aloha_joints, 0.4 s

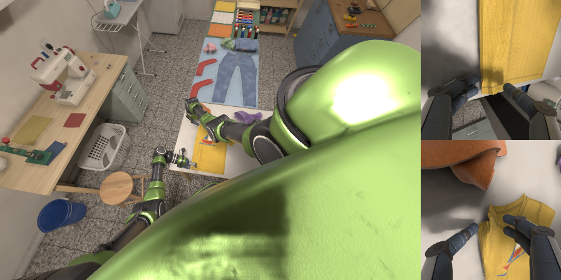R joints 4 30 38 10 -61 125, 579 -288 851, -32 -34 -88, -61 -64 47, 42, tips 0 -30 145, 12 29 147, -12 29 146. L joints -23 10 57 61 -99 60, 336 -58 850, -33 -34 -88, -61 -64 47, 41, tips 0 30 145, 12 -29 147, -12 -29 146. Torso joints 806. Base. Head -34 66. Camera 84 -35 1788, 33 -23 -91, -57 -82 0
[-0.402, 0.176, 0.987, 1.072, -1.724, 1.051, 0.33, 0.000, 0.030, 0.145, 0.012, -0.029, 0.147, -0.012, -0.029, 0.146, 0.067, 0.527, 0.670, 0.180, -1.063, 2.187, 0.33, 0.000, -0.030, 0.145, 0.012, 0.029, 0.147, -0.012, 0.029, 0.146, 0.806, 0.000, 0.000, 0.000, -0.602, 1.152]

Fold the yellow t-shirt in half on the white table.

[-0.396, 0.159, 1.054, 1.050, -1.740, 1.088, 0.32, 0.000, 0.030, 0.145, 0.012, -0.028, 0.147, -0.012, -0.029, 0.147, 0.065, 0.514, 0.724, 0.202, -1.092, 2.187, 0.32, 0.000, -0.030, 0.145, 0.012, 0.028, 0.146, -0.012, 0.028, 0.146, 0.806, 0.000, 0.000, 0.000, -0.601, 1.151]
